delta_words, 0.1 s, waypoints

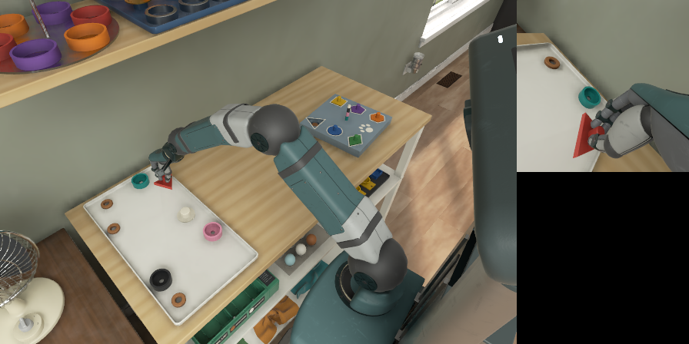R -317 814 765, -2 100 0, -78 -2 63, 8, tips 15 34 124, 24 57 126, 7 59 125. Base. Camera 898, -1 72 69, 100 2 0

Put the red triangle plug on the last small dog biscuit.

R right 68 up 2 away 45 cw 6 close 8t501507498i500497499m499498498 B500500500
